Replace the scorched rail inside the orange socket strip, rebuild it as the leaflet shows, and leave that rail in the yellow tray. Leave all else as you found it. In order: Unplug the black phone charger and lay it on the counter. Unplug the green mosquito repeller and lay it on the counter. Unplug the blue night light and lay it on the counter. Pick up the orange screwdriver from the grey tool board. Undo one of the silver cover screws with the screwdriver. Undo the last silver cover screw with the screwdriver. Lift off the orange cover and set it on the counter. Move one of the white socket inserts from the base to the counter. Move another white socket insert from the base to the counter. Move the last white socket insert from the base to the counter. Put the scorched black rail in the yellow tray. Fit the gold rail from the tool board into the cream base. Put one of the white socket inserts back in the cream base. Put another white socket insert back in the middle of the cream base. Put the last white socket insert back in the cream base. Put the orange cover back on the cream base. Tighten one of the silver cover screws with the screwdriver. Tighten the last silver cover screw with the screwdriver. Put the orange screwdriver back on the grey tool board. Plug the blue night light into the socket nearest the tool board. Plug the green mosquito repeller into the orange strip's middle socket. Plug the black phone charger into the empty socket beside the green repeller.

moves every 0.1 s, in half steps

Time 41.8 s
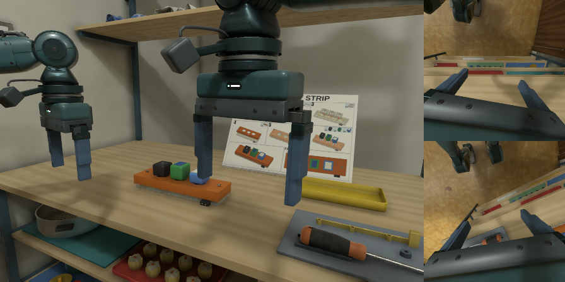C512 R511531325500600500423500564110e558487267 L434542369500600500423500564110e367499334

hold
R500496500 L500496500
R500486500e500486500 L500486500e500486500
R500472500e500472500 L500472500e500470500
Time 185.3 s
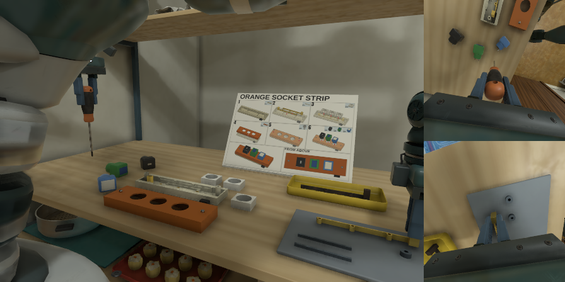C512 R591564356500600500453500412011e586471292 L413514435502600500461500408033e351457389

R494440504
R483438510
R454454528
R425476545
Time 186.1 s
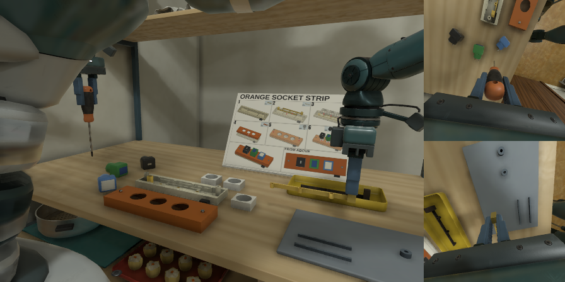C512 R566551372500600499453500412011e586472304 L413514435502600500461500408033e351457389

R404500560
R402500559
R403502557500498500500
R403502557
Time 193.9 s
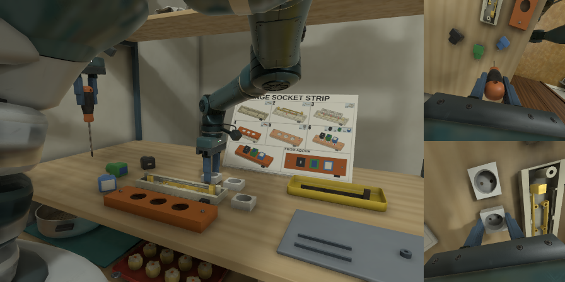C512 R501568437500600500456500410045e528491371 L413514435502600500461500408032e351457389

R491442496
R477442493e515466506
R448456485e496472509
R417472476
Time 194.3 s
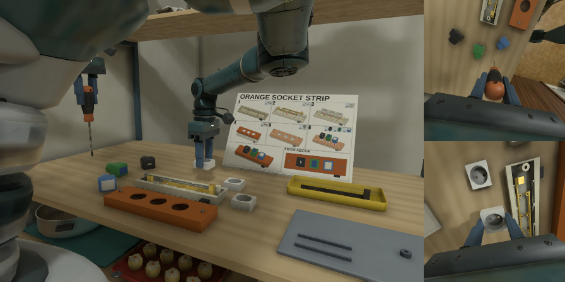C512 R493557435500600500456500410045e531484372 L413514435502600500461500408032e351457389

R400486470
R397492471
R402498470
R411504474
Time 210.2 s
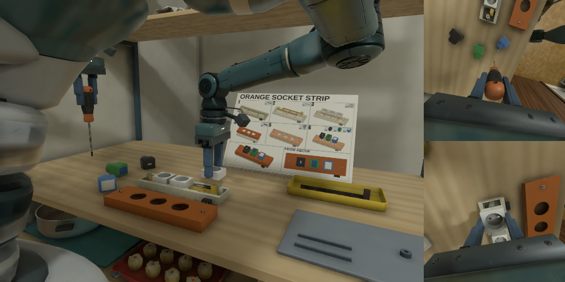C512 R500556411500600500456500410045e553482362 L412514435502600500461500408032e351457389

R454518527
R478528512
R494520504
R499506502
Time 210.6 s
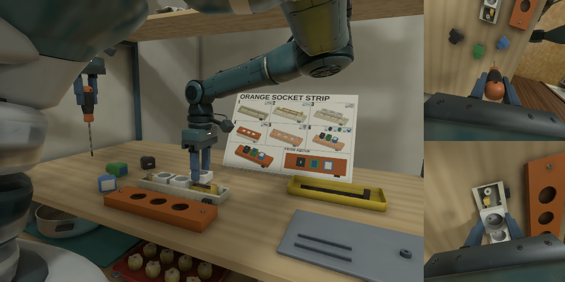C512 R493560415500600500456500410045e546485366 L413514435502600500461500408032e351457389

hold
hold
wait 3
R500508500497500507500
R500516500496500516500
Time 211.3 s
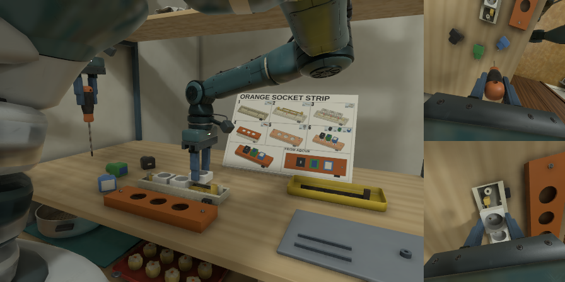C512 R493561415498600499456499410045e546486365 L412514435502600500461500408032e351457389

R501520498495500517500
R500518500498500516500
R498514499498500510500
R500510500500500504500
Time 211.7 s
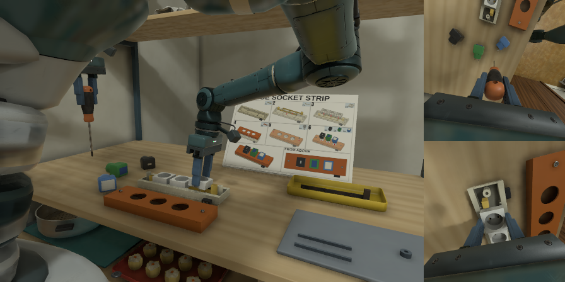C512 R493565415488599497457492410045e548489363 L413514435502600500461500408032e351457389

R501508503
R504506506503500499500
R501502503509500495500
R500502500514502493500
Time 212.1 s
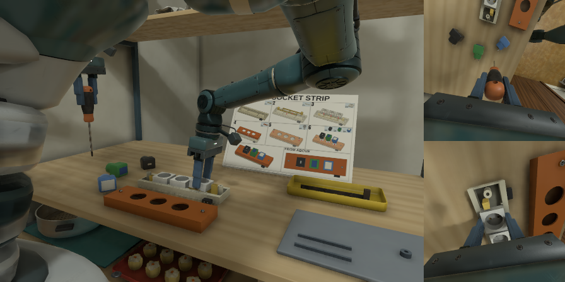C512 R494566415488599500457495410045e549490363 L413514435502600500461500408032e351457389

R503502497511502494500
R506502496502500494500
R503504497496500490500
R500506500492500484500
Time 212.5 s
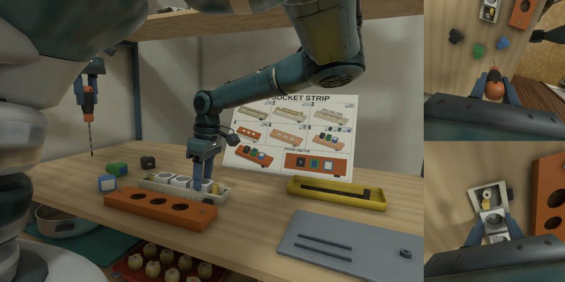C512 R494566415494600503456500410045e549489363 L413514435502600500461500408032e351457389

R497506501493500486500
R497504501495500491500
hold
hold
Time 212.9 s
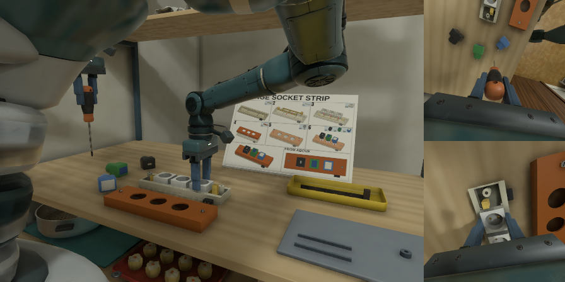C512 R494567415502600499456500410045e544489366 L413514435502600500461500408032e351457389

R500504500500500500500
hold
hold
R500504500500500500517
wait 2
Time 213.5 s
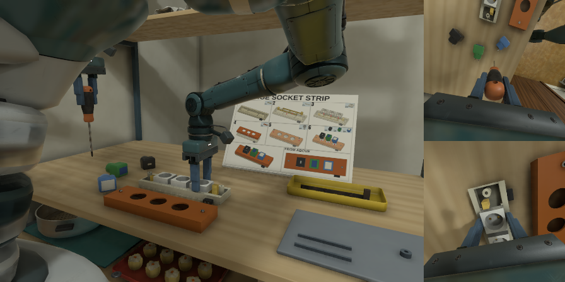C512 R494567415502600499456500410056e544489365 L413514435502600500461500408032e351457389

hold
hold
hold
R500488500e503486503
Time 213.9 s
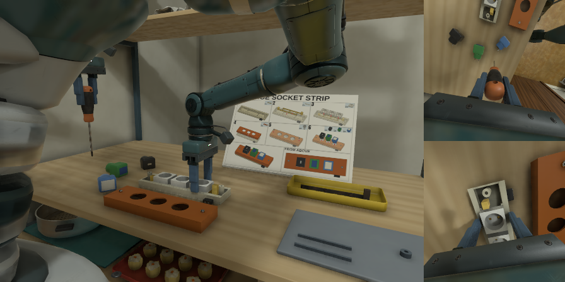C512 R494567415502600499456500410062e544489365 L413514435502600500461500408032e351457389

R500470500
R497454492500500500540
R487450479
R471460460
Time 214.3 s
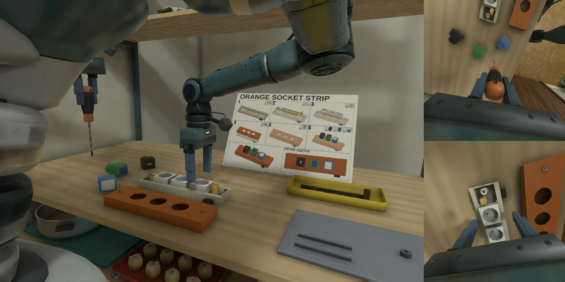C512 R492558412501600500456500410080e546484366 L413514435502600500461500408032e351457389

R455480436
R444496421499500502500
R442506415501502503500e496508500
R448506422
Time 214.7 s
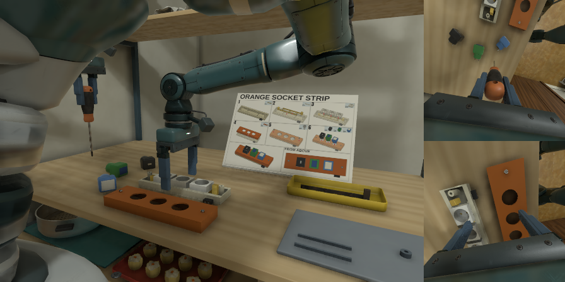C512 R480557395501600500455501410102e547485365 L413514435502600500461500408032e351457389

R457504437499500502500
R471504460
R486502481
hold
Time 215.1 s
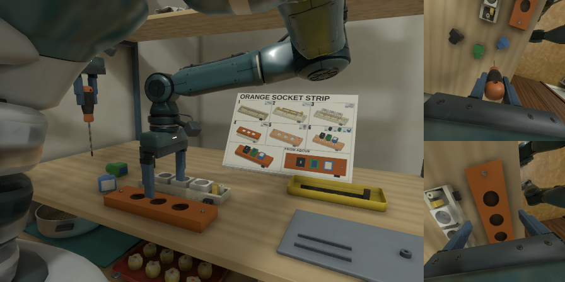C512 R475558388500600500456500410102e545486366 L413514435502600500461500408032e351457389

R500500500
hold
hold
R500518500
R500536500
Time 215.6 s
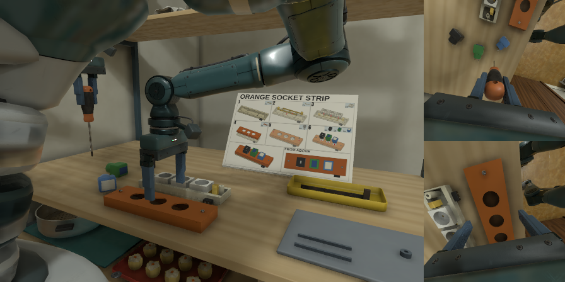C512 R475560388500600500456500410102e545487366 L413514435502600500461500408032e351457389

R500544500
R500544500
R500544500
R500540500
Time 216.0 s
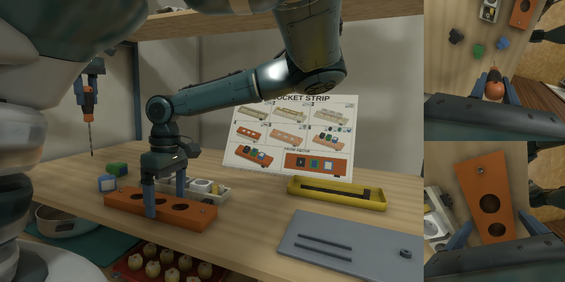C512 R475570388500600500456500410102e543492365 L413514435502600500461500408032e351457389

R499524502
hold
R500500500
R500498500500500500460
R500500500500500500460
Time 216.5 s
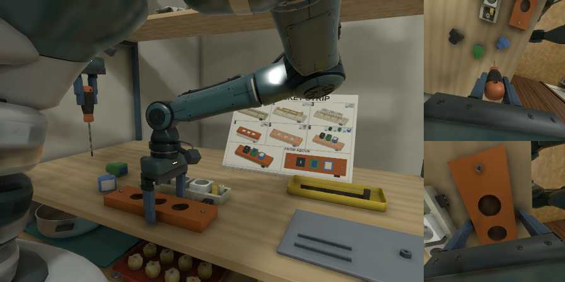C512 R475572388500600500456500410101e542494365 L413514435502600500461500408032e351457389

R500500500500500500460
R500500500500500500460
R500500500500500500460
R500500500500500500490
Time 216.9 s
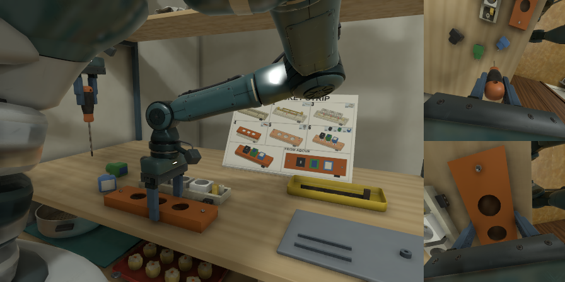C512 R475572388500600500456500410078e542494365 L413514435502600500461500408032e351457389

R500496500500500500490
R500480500500500500490
R502460501e506474507
R502446505
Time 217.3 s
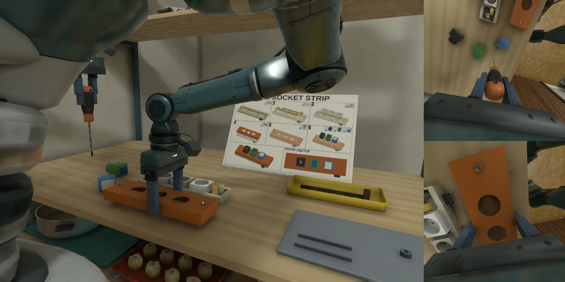C512 R475566388500600500456500410078e543491365 L413514435502600500461500408032e351457389

R507440516
R515450543
R526466569 L504500500
R530480586 L522496500500496500500
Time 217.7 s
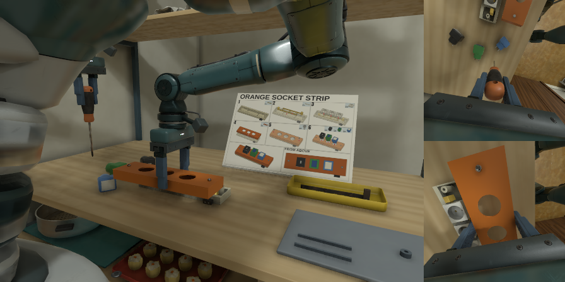C512 R479557399500600499456499410078e545485366 L413514435502600500461500408032e351457389

R532486591 L541490500500494500500e529486519
R533492587502498501500 L555488499500494500500
R530500579e480494511 L561486499500494500500
R519516553e478500511 L563486500500494500500
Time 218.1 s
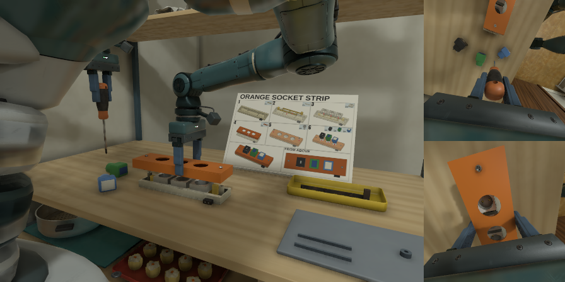C512 R486556417500600499456499410078e541484368 L425512434502600499466500406032e359455394

R508526527 L563486500500492500500
R501520507 L559488498500492500500
L551490497500494500500
L529494499
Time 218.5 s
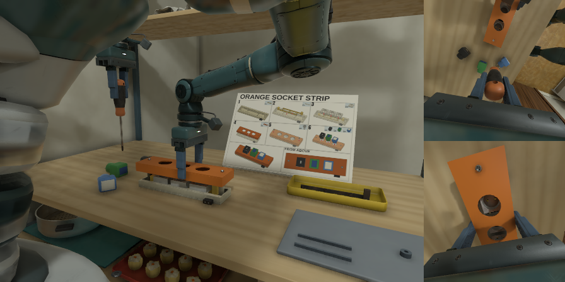C512 R486559419500600500457500410078e539485369 L437509434501600499470500405032e368453398

L509498499
R500500500
hold
hold
hold
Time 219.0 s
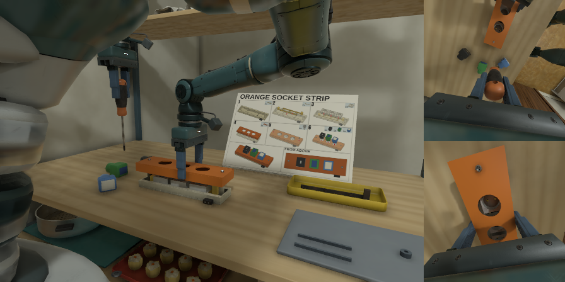C512 R486559419500600500457500410078e539485369 L437509434501600499470500405032e369453399

R500508500
R500518500
R498524499498500499500
R498522499
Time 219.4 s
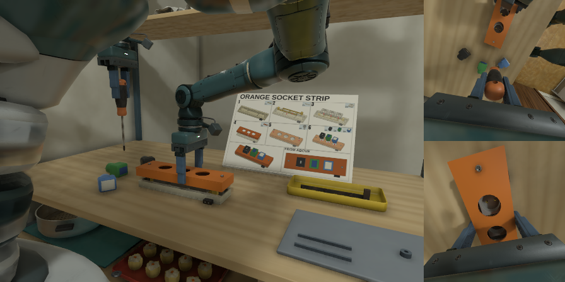C512 R486563419500600499456499410078e538487369 L437509434501600499470500405032e369453399

R500516500
R502512501
R500508500
R498506499
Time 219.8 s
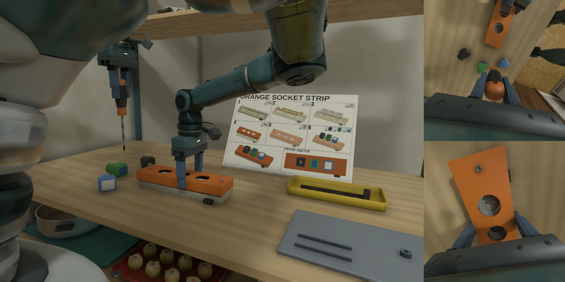C512 R486566419500600499457499410078e537488369 L437509434501600499470500405032e369453399

R500506500
hold
hold
R500500500500502500500
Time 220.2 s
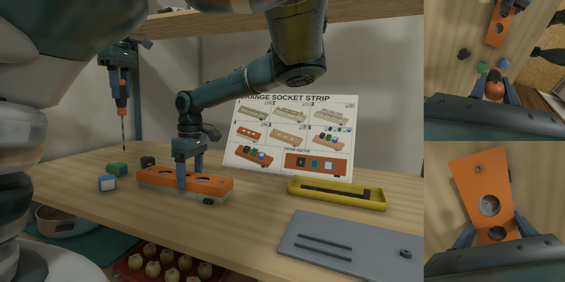C512 R486567419500600499456499410078e537489369 L437509434501600499470500405032e369453399

hold
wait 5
R497500501
R497502501
R500506500
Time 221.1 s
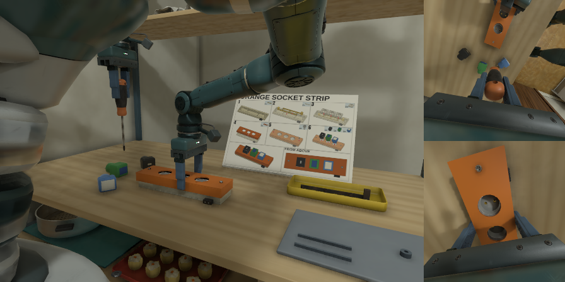C512 R486567419500600499456499410078e537489369 L437509434501600499470500405032e369453399

R501508498
R501508498
R500506500
hold
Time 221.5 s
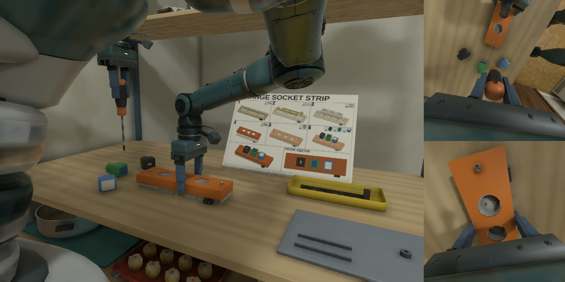C512 R486568419500600499456499410078e536490369 L437509434501600499470500405032e369453399

hold
R500504500499500502524
hold
hold
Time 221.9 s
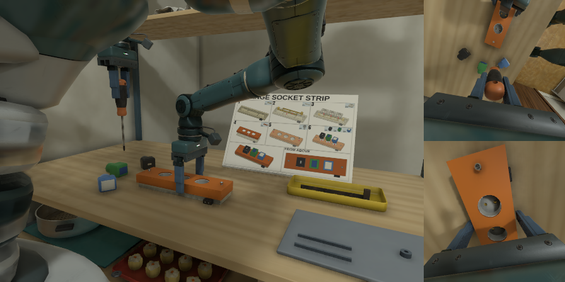C512 R486569419499600499456499410095e536490369 L437510434501600499470500405032e369453399

hold
hold
hold
R501496498 L504500500
R501482498 L524504499500504500500
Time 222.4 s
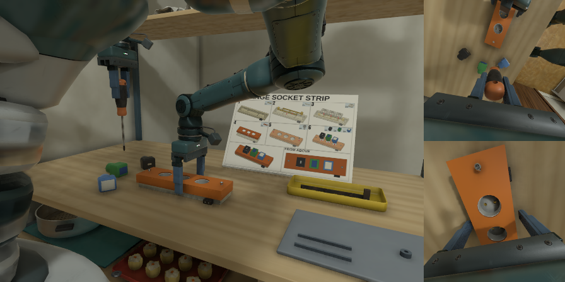C512 R486568419499600499456499410102e537490369 L437509434501600499470500405032e369453399

R502464501 L550510499500508500500
R507450499 L575518496502512501500
R516448492501500503500 L582524495502514501500e568506519
R535464482509500521500 L560530497500510500500e551506512
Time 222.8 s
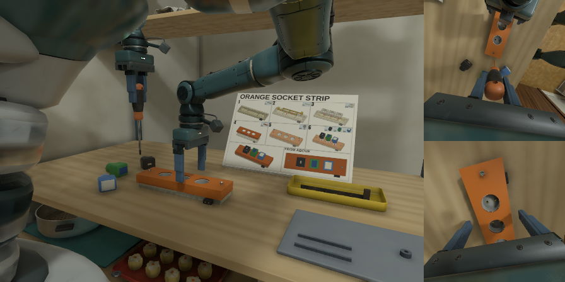C512 R488559418499600500456499410102e541486368 L451513433501600500463500407032e381454403

R554482475520500541500e623502423 L531530498
R568496465524500551500e633514393 L512520498
R574500463525500554500
R574502463524500551500
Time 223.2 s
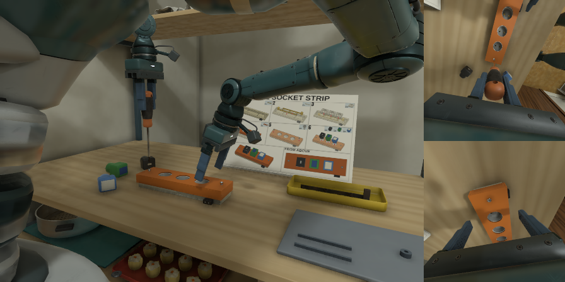C512 R501557411466593515456499410102e566488348 L455517433501600499461500408032e385456404

R573502465523500549500
R562500471520500541500
R548500479516500530500
R526500489510500517500
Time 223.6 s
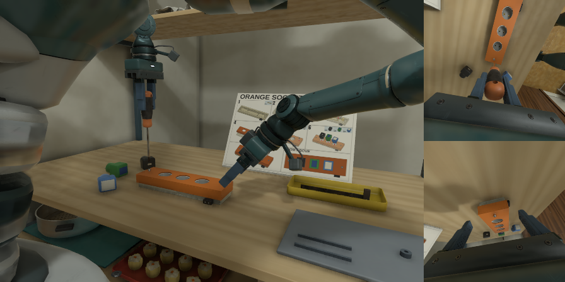C512 R514557405441576528456499410102e578492326 L455517433501600499461500408032e385456404

hold
R500500500500500500500
hold
hold
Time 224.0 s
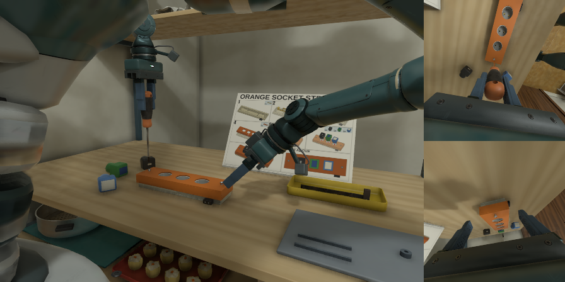C512 R515557405439574530456500410102e578492324 L455517433501600499461500408032e385456404

R487514505 L500506500
R476528512 L499514502
R471536514 L499520502
R472534515 L499518502
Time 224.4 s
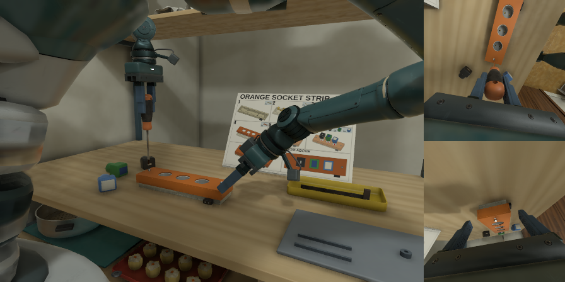C512 R511562407439574529456500410102e576495327 L455520433501600499461500408032e385457404

R475532513e483514525 L499510502
R478528512
R486516507 L500500500
hold
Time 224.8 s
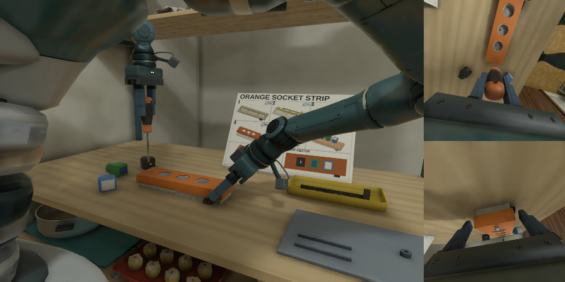C512 R507567409439574529456500410102e572498332 L455521433501600499461500408032e385458404

hold
R500500500500502500460
R500500500500500500460
R500500500500500500460
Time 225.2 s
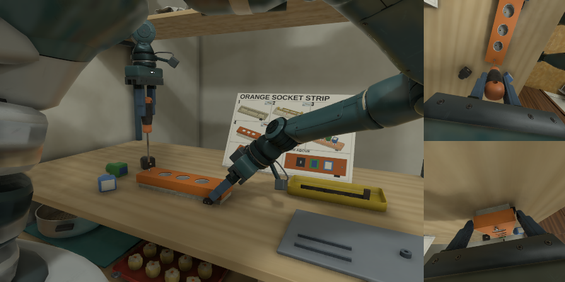C512 R507568409439574530456500410088e572498332 L455521433501600499461500408032e385458404

R500500500500500500460
R500500500500500500460
R500500500500500500490
R500500500500500500490
R500500500500500500490
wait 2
L500502500
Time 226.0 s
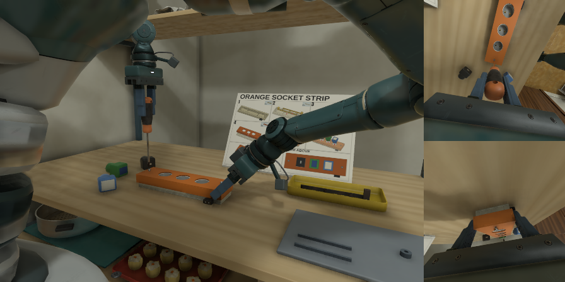C512 R507567409439574530456500410078e572498332 L455521433501600499461500408032e385458404

L502508501
L502514501
L500514500500508500500
L500508500500550500500
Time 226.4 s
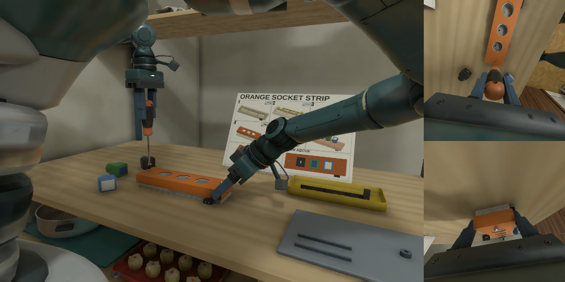C512 R507567409439574530456500410078e572498332 L455524433502600499455500410032e385459404

L497504501500592500500
L499504502500614500500e502506501
L499504502500618500500
L499504502500620500500
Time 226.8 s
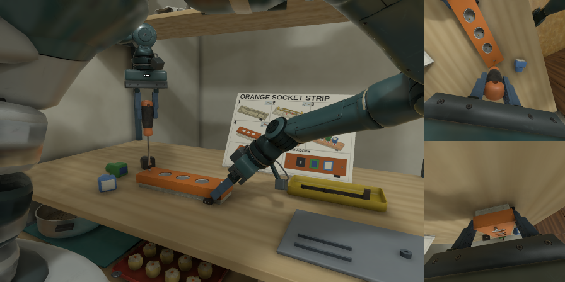C512 R507567409439574530456500410078e572498332 L455524433501600498404500471032e385460404

L499504502500620500500e502504501
L499504502500620500500
L501504503502612501500
L501504503502570501500
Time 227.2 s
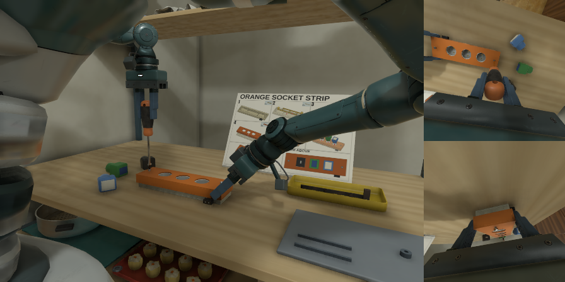C512 R507567409439574530456500410078e572498332 L455524433499600498414500550032e386462405

hold
R500500500 L499504502
hold
L499504502503508499500
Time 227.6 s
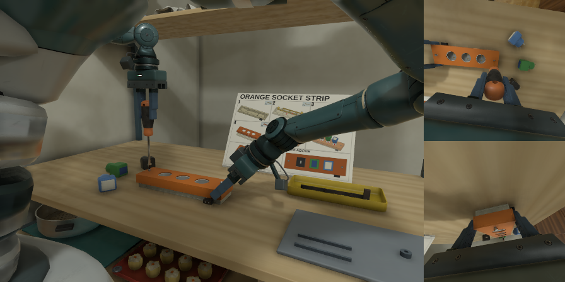C512 R507567409439574530456500410078e572498332 L455524433499600498416500555032e386462405

L499504502501548498500
L499504502500592500500
L502504501500614500500e500504500
L502504501500620500500
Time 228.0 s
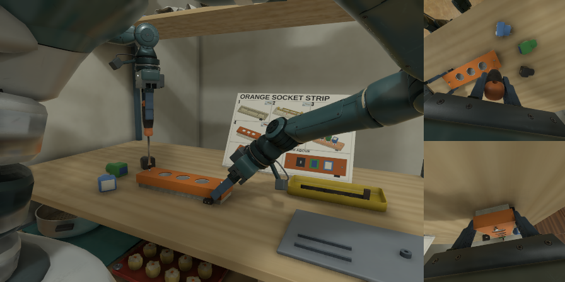C512 R507567409439574530456500410078e572497332 L455524433498600499468501595032e387463405

Re499498502 L500504500500620500500e500500500
L500504500500618500500
L500504500500620500500
L500504500498620499500e496500498
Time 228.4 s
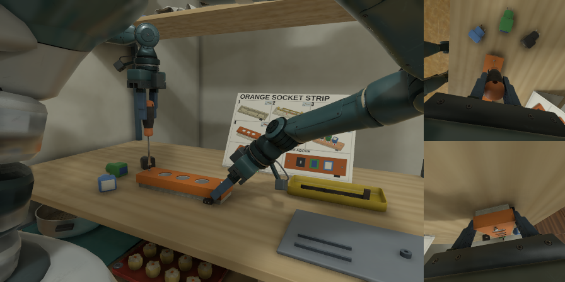C512 R507567409439574530456500410078e572497332 L455524433498600500553501585032e387463405

L500504500498620499500
L500504500500618500500
L501504498500618500500e492502499
L498504499500620500500
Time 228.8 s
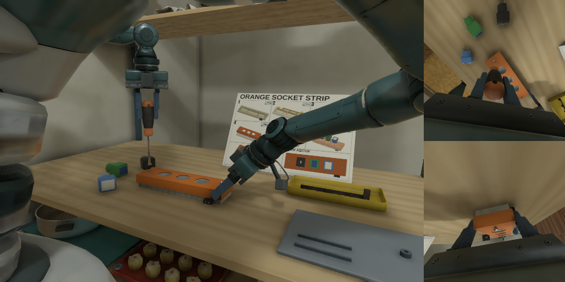C512 R507567409439574530456500410078e572497332 L455524433499600502599501514032e386463405

L498504499498620499500
Re502502501 L498504499498612499500e494500500
L498504499500572500500
hold
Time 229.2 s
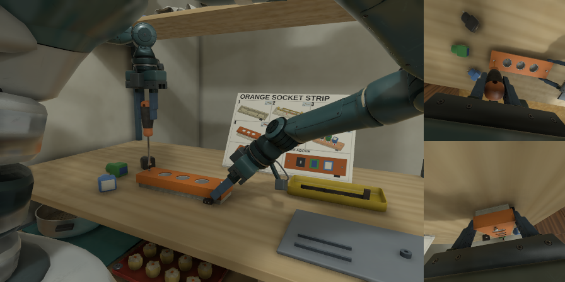C512 R507567409439574530456500410078e572497332 L455524433500600502588500452032e385463404

L500504500500504500500
hold
L500502500500498500500
L500494500500490500500
L500486500500474500500
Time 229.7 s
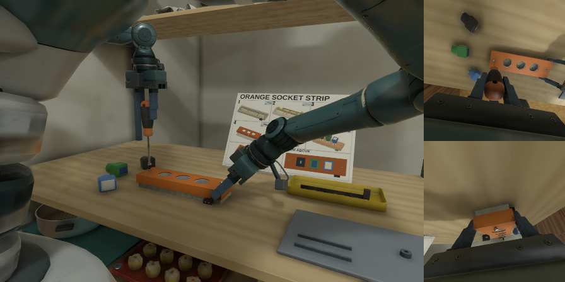C512 R507567409439574530456500410078e572497332 L455524433500600502589500453032e385463404

L500484500500438500500
L502492501500404500500
L502498501500386500500e506492500
L502500501500384500500
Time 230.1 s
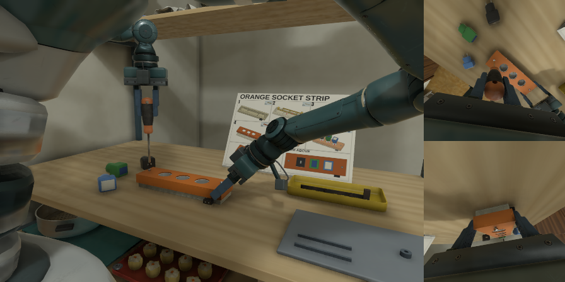C512 R507567409439574530456500410078e572497332 L455522433499600501599500513032e385462404

L502498501502384501500
L500500500500382500500
L499500502500384500500e503494499
L497500501500384500500
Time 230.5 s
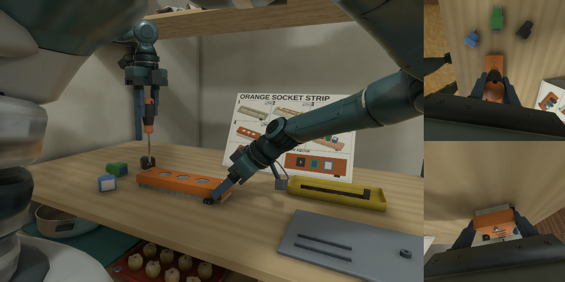C512 R507567409439574530456500410078e572498332 L455522433499600500555501584032e386462405

L499498502500384500500
L499498502500384500500
L498500499500384500500e499494502
L498500499502382501500
